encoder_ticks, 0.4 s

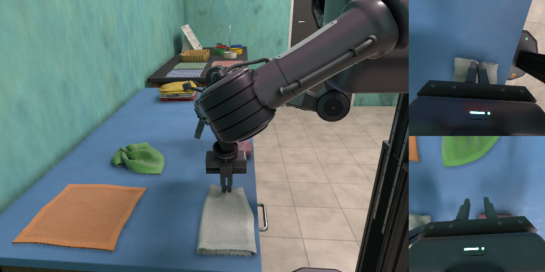R joints -7 -5 8 113 -4 -85 -8, 474 -249 865, 35 2 -94, 5 -100 -1, 32. L joints 62 15 -100 89 -61 -24 70, 366 -41 779, 1 -17 -98, -100 -4 0, 5. Torso joints 784. Base. Camera 324 715 1285, 12 -91 -41, -99 -12 -4
1965,1987,2139,3338,2004,1076,1953,32,2752,2218,906,3059,1358,1778,2844,5,784,0,0,2048

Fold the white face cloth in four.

1964,1987,2139,3339,2004,1076,1953,32,2757,2292,918,3134,1382,1782,2826,7,784,0,0,2048
